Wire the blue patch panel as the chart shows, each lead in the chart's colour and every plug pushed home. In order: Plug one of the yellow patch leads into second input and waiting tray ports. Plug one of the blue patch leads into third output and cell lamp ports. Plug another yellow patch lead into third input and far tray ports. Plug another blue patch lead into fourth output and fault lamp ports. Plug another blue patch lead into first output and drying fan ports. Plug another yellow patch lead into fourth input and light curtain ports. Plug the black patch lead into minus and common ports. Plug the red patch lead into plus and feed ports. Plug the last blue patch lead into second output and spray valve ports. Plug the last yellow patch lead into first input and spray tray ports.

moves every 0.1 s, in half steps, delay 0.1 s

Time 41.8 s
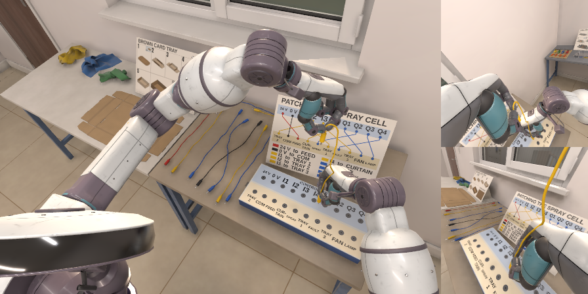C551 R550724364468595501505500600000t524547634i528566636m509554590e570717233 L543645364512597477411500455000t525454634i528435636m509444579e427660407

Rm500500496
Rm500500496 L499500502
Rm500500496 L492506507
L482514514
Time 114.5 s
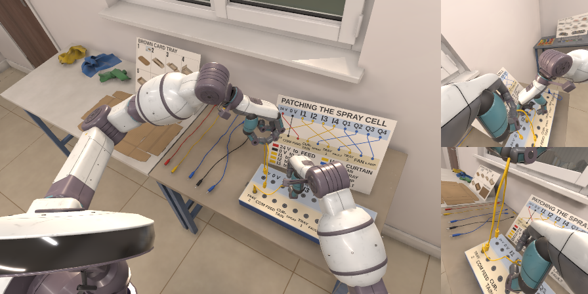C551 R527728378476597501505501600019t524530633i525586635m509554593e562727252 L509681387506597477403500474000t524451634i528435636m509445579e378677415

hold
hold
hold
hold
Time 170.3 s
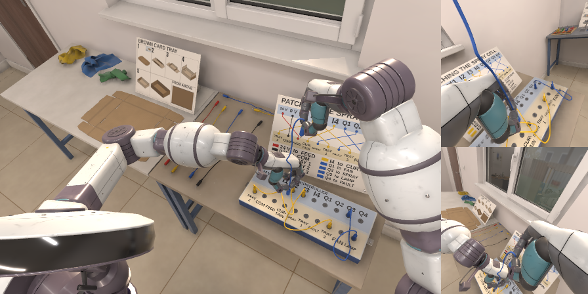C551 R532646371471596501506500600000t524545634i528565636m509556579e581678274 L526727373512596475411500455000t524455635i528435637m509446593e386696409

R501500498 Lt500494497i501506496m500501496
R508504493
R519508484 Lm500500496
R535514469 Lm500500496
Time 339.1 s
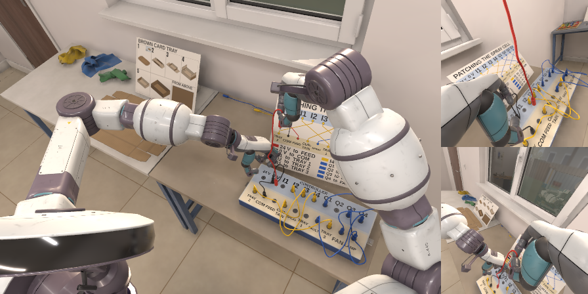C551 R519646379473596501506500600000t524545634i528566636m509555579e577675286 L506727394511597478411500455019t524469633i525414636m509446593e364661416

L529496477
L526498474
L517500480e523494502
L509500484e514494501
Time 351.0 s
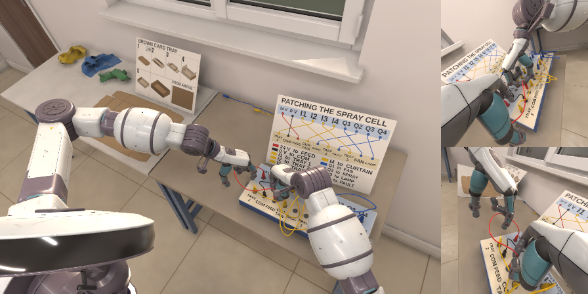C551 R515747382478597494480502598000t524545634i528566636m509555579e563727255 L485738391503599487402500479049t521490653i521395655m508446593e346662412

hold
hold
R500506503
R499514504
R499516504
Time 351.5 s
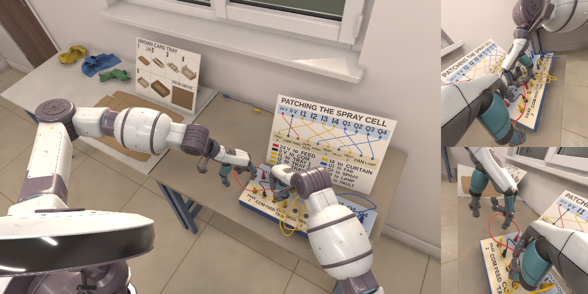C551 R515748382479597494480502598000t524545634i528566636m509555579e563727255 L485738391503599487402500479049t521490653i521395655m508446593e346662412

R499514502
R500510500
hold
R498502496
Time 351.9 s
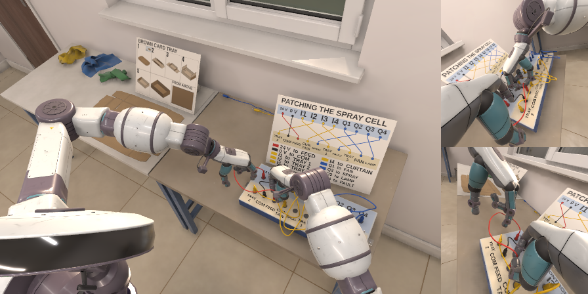C551 R515751382478597494480502598000t524545634i528566636m509555579e562728255 L485738391503599487402500479049t521490653i521395655m508446593e346662412

R496502495
R498504496
R501508498
R501512498499500502500
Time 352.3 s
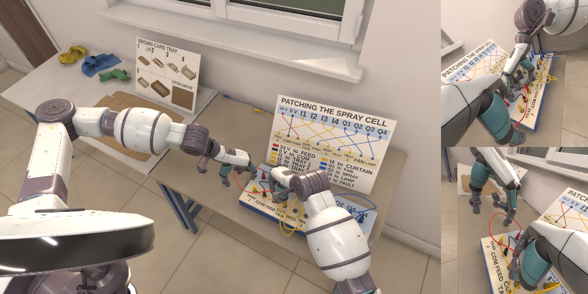C551 R515751382478597494480502598000t524545634i528566636m509555579e562728254 L485738391503599487402500479049t521490653i521395655m508446593e346662412

R502514501499500504500
R502514501
hold
hold
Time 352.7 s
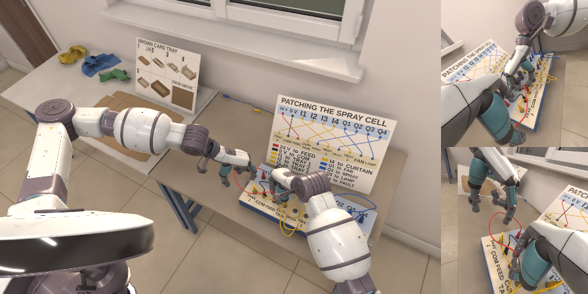C551 R515753382477597493479502598000t524545634i528566636m509555579e561729253 L485738391503599487402500479049t521490653i521395655m508446593e346662412

hold
hold
hold
R498510499501500488500
R496514499504500478500
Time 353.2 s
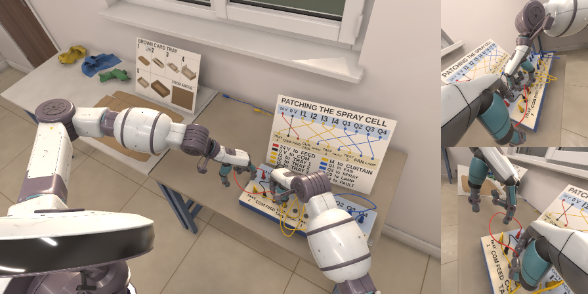C551 R515753382478597494480502598000t524545634i528566636m509555579e561729253 L485738391503599487402500479049t521490653i521395655m508446593e346662412

R494520498506500475500 L500500500
R494526498504498478500
R498532499501498486500
R501538498499500494500
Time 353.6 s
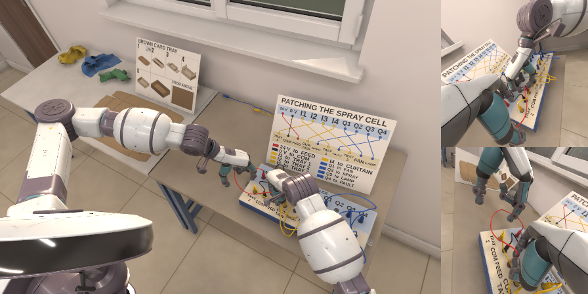C551 R515755382494600497479501598000t524545633i528566636m509555579e561729254 L485737391503599487402500479049t521490653i521395655m508446593e346662412

R504532498
hold
R501516498
R500508497
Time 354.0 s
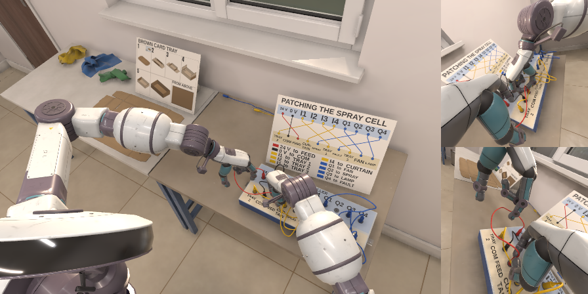C551 R515756382495600497479501598000t523545633i528567635m509555579e561729254 L485737391503599487402500479049t521490653i521395655m508446593e346662412

R498506499
hold
hold
hold
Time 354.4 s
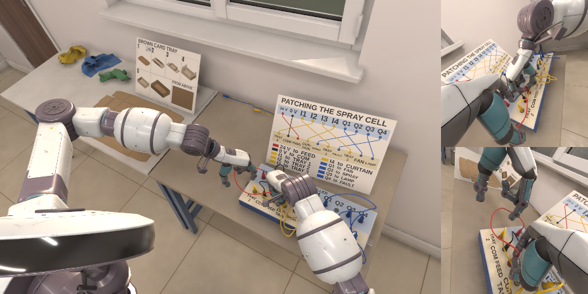C551 R515756382495600497479502598000t523545633i527567636m509555579e561729254 L485737391503599487402500479049t521490653i521395655m508446593e346662412

hold
Rt501506499i501494498m500501499 L502492501
R501506498t501499504i499502505m500500502 L502480501
Rt500483515i497517513m500499508 L502462504
R500506500t494470518i495533517m500500510 L502448507
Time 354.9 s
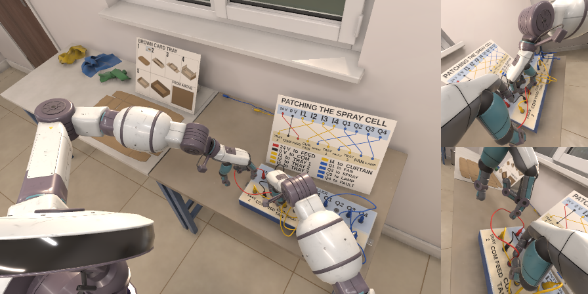C551 R515756382495600497479502598000t523545634i527567637m509556579e561729254 L485735391503599487402500479049t521490653i521395655m508446593e346661412

R500506500t501471513i494541516m500500511 L504434508e497466500
R502498501t501482505i497525506 L505426506e497460500
R504484501t502490502i499508501 L505426506e497462500
R507476500t499495501 L503440502e504472501
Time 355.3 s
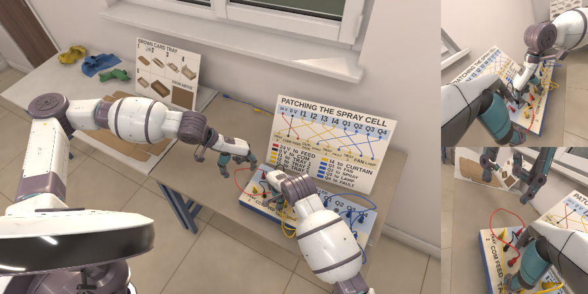C551 R515756382495600497479502598046t523514653i521605655m509555592e561728254 L486722392503599487402501479049t521490653i521395655m508446593e345655412

R514464501t499498500e515480506 L503458502e502480501
R522454504t499501500i500499500e520472507 L503472502
R529438501
R526428494 L500498500
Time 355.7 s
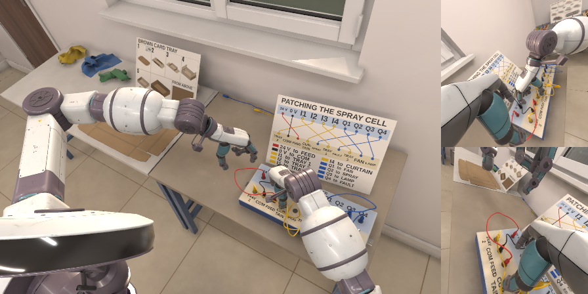C551 R519747382495600497480502598050t522510654i521606655m509555593e565723256 L486711393503599487402500479049t521490653i521395655m508446593e345650412

R527412490
R526406484
R523412482
R519422484
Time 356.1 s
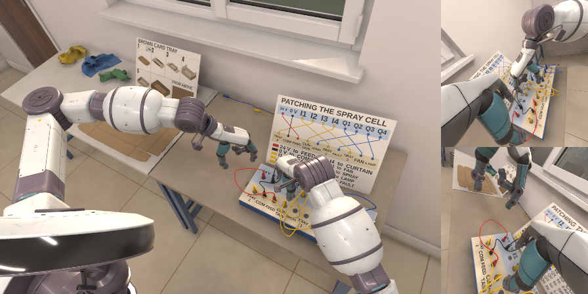C551 R524730380495600497480502598049t522511654i521605655m509555593e569717257 L486711393503599487402500479049t521490653i521395655m508446593e345650412

R511444488
R508464493
R504484498
hold
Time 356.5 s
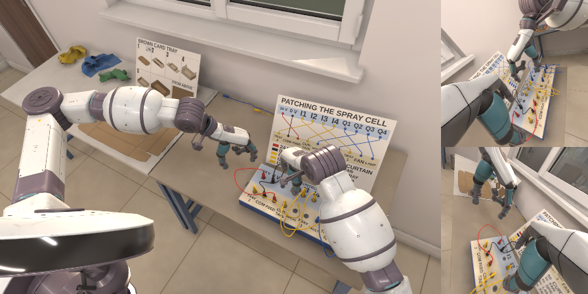C551 R527718377495600497480502598049t521511654i521605655m509555593e572711257 L486711393503599487402500479049t521490653i521395655m508446593e345650412

hold
R500502500
B501500500
B510500500
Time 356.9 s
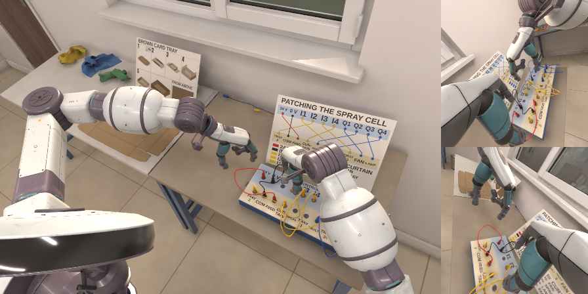C551 R527717377495600497479502598049t521511654i521605655m509555593e572711258 L486711393503599487402500479049t521490653i521395655m508446593e345650412

B525500500
B538500500
B543500500
B538500500
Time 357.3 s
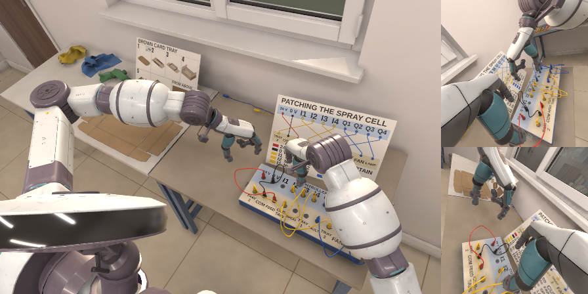C551 R535717389495600497480502598049t521511654i521605655m509555593e580711269 L494711405503599487402500479049t521490653i521395655m508446593e353650424

B524500501
hold
R491488486
hold
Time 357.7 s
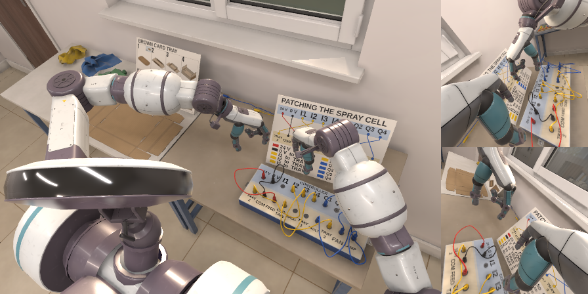C551 R538717395495600496479503598049t521511654i521605655m509555593e584711276 L497712411503599486402500479049t521490653i521395655m508446593e356650429

hold
hold
hold
hold
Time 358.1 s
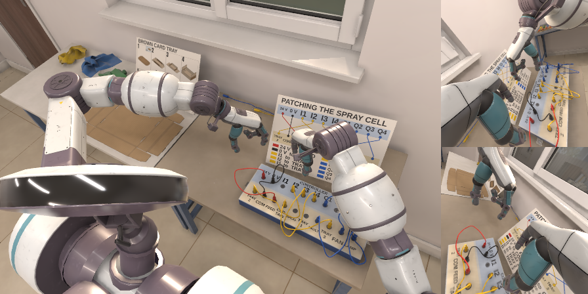C551 R538717394495600496479502598049t521511654i521605655m509555593e583711275 L497712410503599487402500479049t521490653i521395655m508446593e356650428

hold
hold
hold
L492492507t500497498i500503497
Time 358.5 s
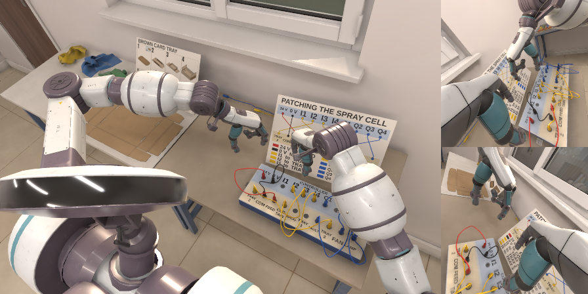C551 R538717394495600497479502598049t521511654i521605655m509555593e583711275 L497711410503599487402500479049t521490653i521395655m508446593e356650428

L483482513t501494492i501505494
L472472522503502500500i501505492
L464472533506504499500i501504492
L460484552508510499500t500498495i501504492
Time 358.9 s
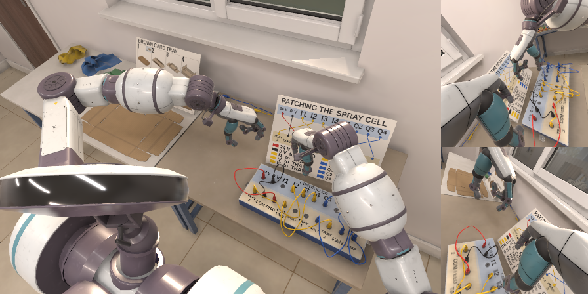C551 R538717394495600497479502598049t521511654i521605655m509555593e583711275 L492707413503599488402501480039t522483646i522401647m508446593e352649427

L461500568513514499500t502494490i502504492e462498485
L467522580518518499500t502494490i502504492
L470540585524522498500t501495492i501504495
L472552586527524497500t500496496i501504497
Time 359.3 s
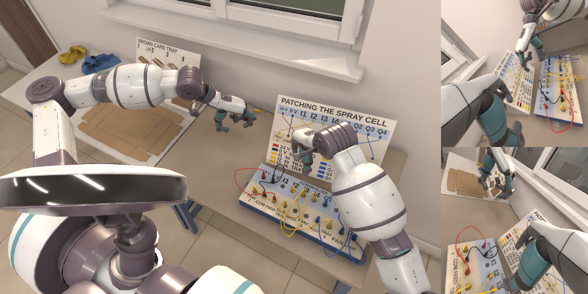C551 R538717394495600497479502598049t521511654i521605655m509555593e583711274 L485709429504600499400504492030t524477636i524407636m508446593e343649424

L474550587528524496500i500504499
L474552587527524497500t500498500i500505500e485518494
L472552589527524497500t500498500i500505500e489518495
L472550589528524496500t500496500i500505500e488520493
